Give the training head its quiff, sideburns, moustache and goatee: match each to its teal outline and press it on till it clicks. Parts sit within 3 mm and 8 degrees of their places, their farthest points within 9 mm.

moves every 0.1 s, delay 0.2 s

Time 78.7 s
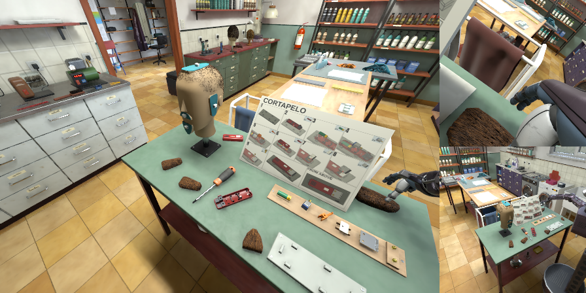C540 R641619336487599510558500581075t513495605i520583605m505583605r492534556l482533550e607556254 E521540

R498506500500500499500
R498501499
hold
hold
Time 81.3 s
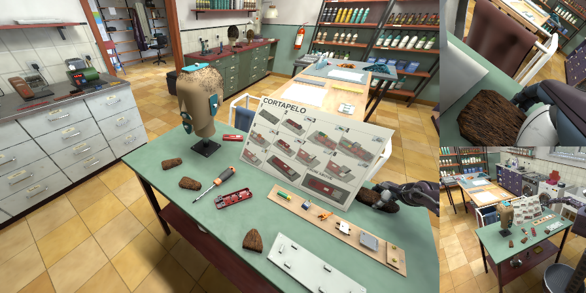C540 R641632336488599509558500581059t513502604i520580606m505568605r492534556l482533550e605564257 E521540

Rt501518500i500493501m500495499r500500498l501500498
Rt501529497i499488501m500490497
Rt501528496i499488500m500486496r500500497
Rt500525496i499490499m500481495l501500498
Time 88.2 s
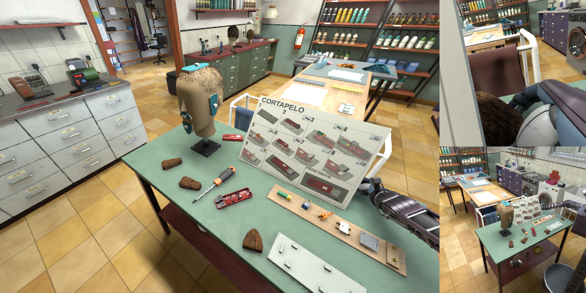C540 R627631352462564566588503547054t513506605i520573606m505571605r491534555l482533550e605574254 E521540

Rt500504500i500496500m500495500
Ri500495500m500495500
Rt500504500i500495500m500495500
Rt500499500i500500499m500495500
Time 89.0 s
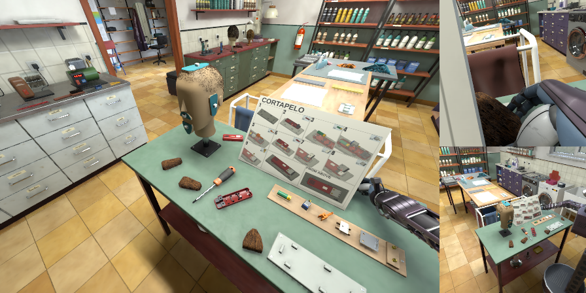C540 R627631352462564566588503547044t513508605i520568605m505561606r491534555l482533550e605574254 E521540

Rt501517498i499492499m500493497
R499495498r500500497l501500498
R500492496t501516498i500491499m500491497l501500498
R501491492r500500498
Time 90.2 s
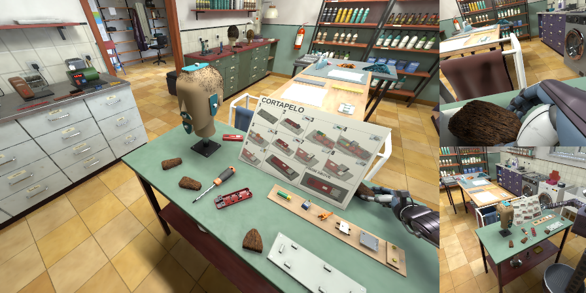C540 R634627335460565565587503550037t513513604i520564605m505561605r492534549l482533544e612569238 E521540

R511501465500493500500
R512501466500493500500
R513501468500493500500e502493488
R514501471500494500500e502500489
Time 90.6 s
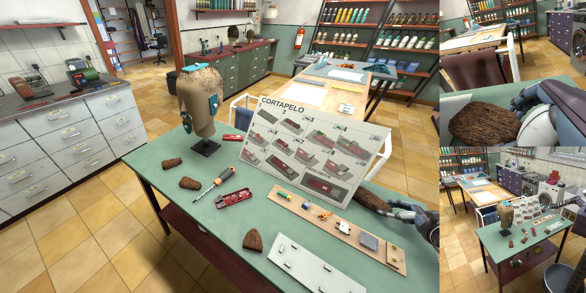C540 R639628321455564562582503557037t513513604i520563605m505561605r492535547l482534543e614560233 E521540

R515502475500494500500e501505493
R513501482500495500500
R510500488499496500500
R505499494
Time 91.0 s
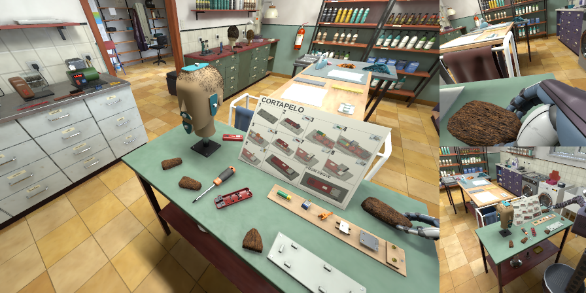C540 R645628311450564558577503564036t513513604i520563605m505561605r492535547l482534543e615561230 E521540

R501499498500499500500
hold
hold
R499502500
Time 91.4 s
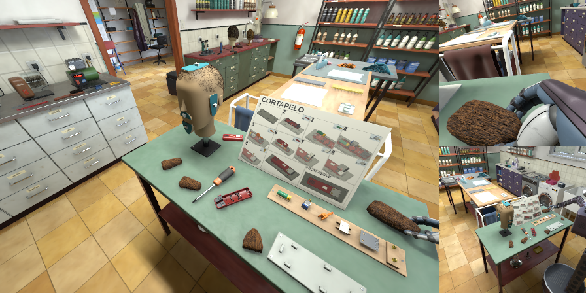C540 R647628309448564556576503565036t513513604i520563605m505561605r492535547l482534543e615561231 E521540

R498506500
R498506500
R499504500t501511499i500496500m500494499r500501500l500501500
R499502500t500504500i500499500m500498500l500501500
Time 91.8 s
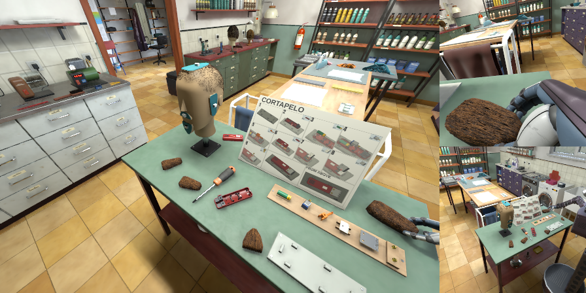C540 R646630309448564556575503566036t513513604i520563605m505560605r492535547l482534543e614563231 E521540

Rt500499500i500501500m500501500r500499500l500499500
Rt500497500i500503500m500503500r500499500l500499500
Rt500495500i500505500m500505500
Rt501483500i500516500m500520500r500500503l501499503
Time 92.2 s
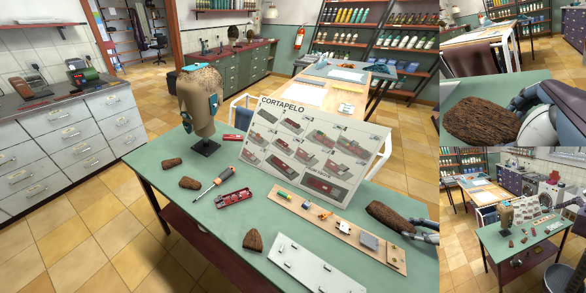C540 R647631309448564557576503565040t512511605i520565605m505562605r492535547l481534543e614563232 E521540

Ri500516500m500520500r500499503
Rt500489500r500499506l501499505
Rm500505499
Rl500500503
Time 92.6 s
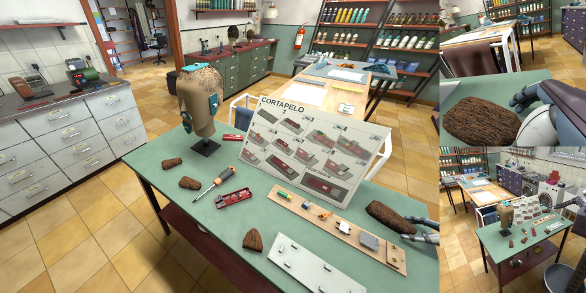C540 R647631309448564556576503565074t513496605i520581605m506582606r492534551l482533546e614563232 E521540

Rr500500502
R499497499l500500502
R499494499r500500502
R499488500
R498484501500500499500
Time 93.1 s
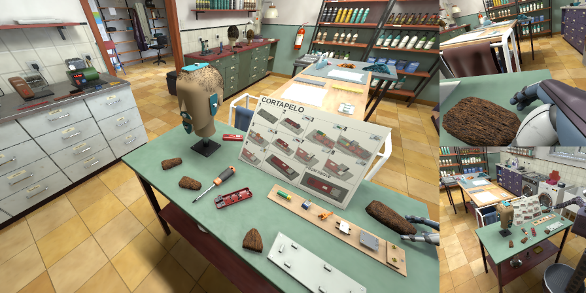C540 R647631309448564556576503565074t512495605i520582605m506582605r492534555l482533549e614563231 E521540

R496484501497501494500
R494488503495503489500
R490492506493504486500
R487495509491504484500
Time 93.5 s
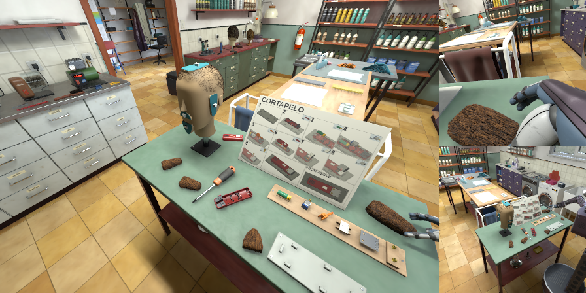C540 R646625310452568555576501564074t512495605i520582605m506582605r492534556l482533550e615557227 E521540

R486497510489505484500
R486499511488505485500e500495502
R487499511488505486500
R489500510486505487500
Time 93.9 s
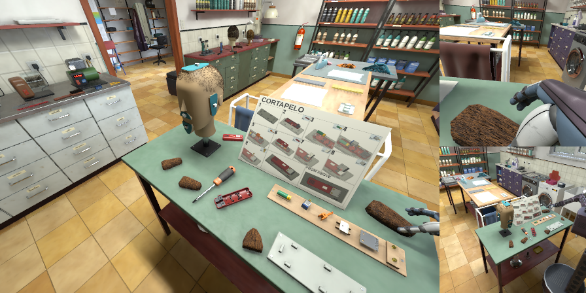C540 R642624313472583548580492560074t512495605i520582605m506582605r492534556l482533550e616553226 E521540

R492498510485506488500e497493519
R494497510484505490500e496493523
R497496508483504492500e495493524
R499495506482504494500e494494526
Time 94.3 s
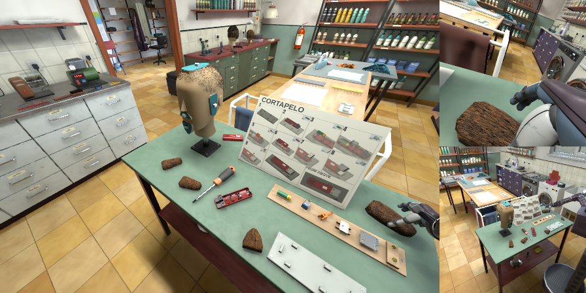C540 R639624317491594532582489556074t512495605i520582605m506582605r492534556l482533550e615551233 E521540

R500496505483503496500e494498522
R501497504486502498500e495502519
R500499502489501499500e496503513
R499501500493500500500
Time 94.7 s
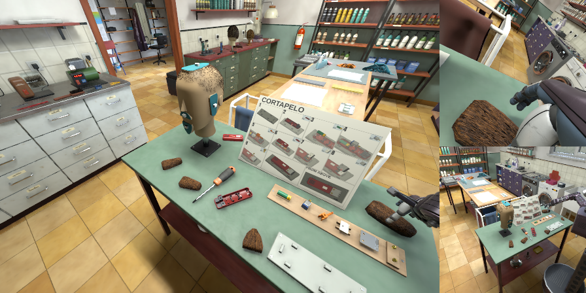C540 R639623318500600509584495554074t512495605i520582605m506582605r492534556l482533550e612550242 E521540

R499500500496500500500
hold
hold
hold
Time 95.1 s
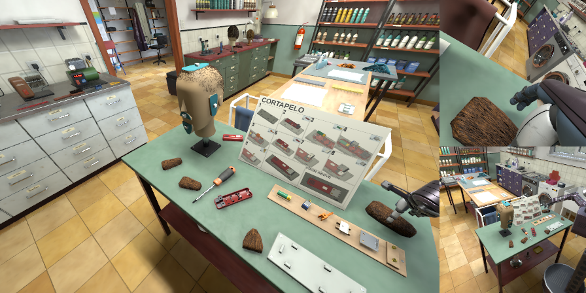C540 R640624319500600500584500554074t512495605i520582605m506582605r492534556l482533550e611551245 E521540

hold
hold
R500500499
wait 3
R498504501500499500500
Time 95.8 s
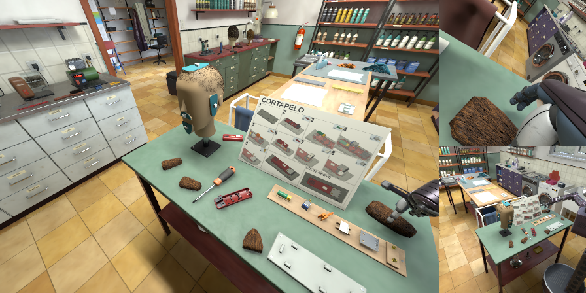C540 R640624318500600500585500553074t512495605i520582605m506582605r492534556l482533550e611551245 E521540

R497509501t500503499i500496500m500496500e500508499
R497512501501499500500e501513500
R498512500t500503499e501511500
R498511500500499500500t500502500i500499500m500498500
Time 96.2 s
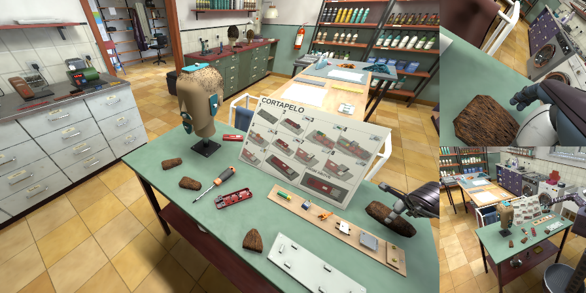C540 R640627319500600500584500554069t512498605i520579605m506580605r492534556l482533550e611554245 E521540

R498509500m500499500e499510500
R499506500e500509500
Re500504500
R499500500
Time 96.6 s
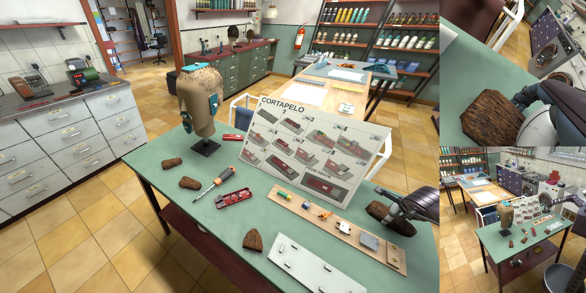C540 R639631319500600500583500555066t512500605i520578605m506578605r492534556l482533550e611557245 E521540

R498499500
hold
Rt500505500i500495500m500495500
hold
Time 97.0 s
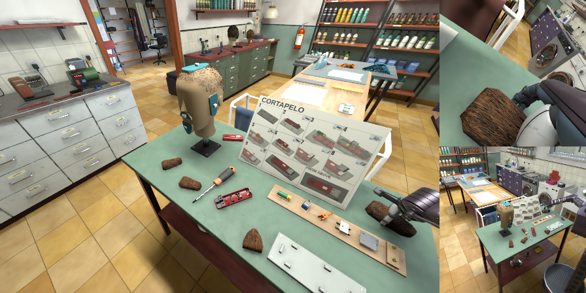C540 R639632319500600500583500555066t512500605i520578605m506578605r492534556l482533550e611557246 E521540

Rm500495500
Rt500504500i500495500m500495500
Rt500504500i500495500m500495500
Rt500504500m500495500
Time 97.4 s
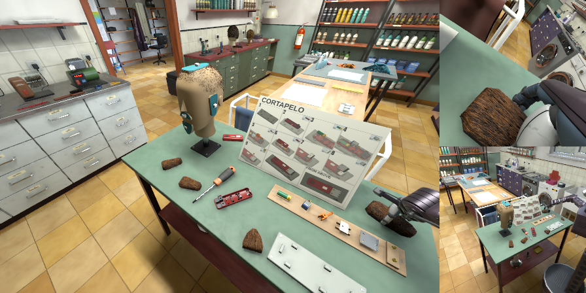C540 R639632319500600500583500555055t513505605i520573605m505572605r492534556l482533550e611557246 E521540

Rt501500500i499500500m499500500
Rt501511500i499496500m500496500r500500499l500500499
Rt501522498i499491500m500491499r500500497l500500498
Rt501529495i499486498m500487497l501500498
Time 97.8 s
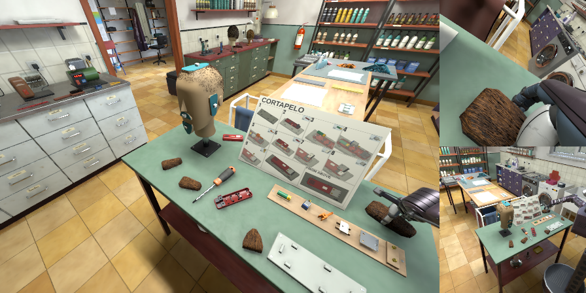C540 R639632319500600500583500555053t513505605i519572605m505570605r492534556l482533550e611557246 E521540

Rl501500498
R499495499t501528495i499484498m500485497r500500498l501500498
R499489499r500500498
R499481499m500486497r500500498l500500498
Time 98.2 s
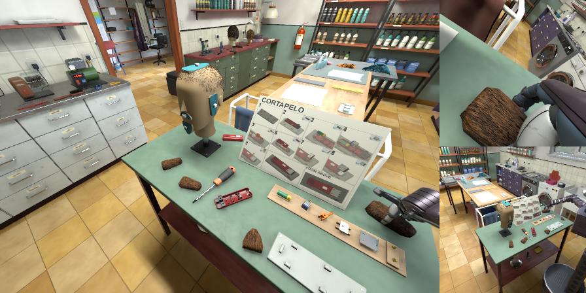C540 R639631319500600500583500555050t512508605i520571605m505569605r492534553l483533548e611557245 E521540

R498476500
R498478500r500500498l500500498
R499485499
R499492499
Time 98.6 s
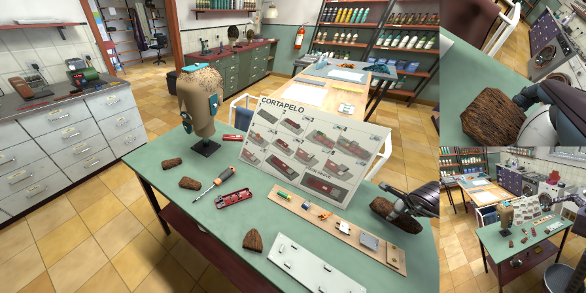C540 R639623319500600500583500555050t512508605i520571605m506569605r492533551l482533546e612554243 E521540

Rr500501498l500501499
hold
hold
R499494500502503501500
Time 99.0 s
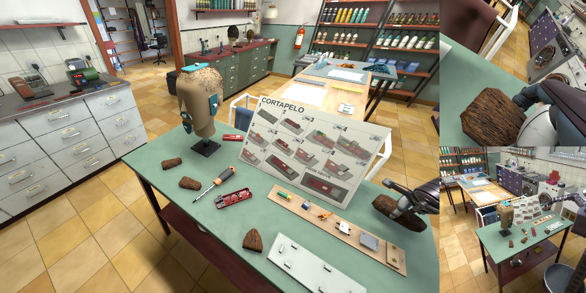C540 R639622319500600500583500555050t512508605i520571605m506569605r492534548l482534544e612553243 E521540

R499489499504507503500t503528494r499501499l500501499
R499486499505511506500
R498487498506513507500
R498489498507515508500
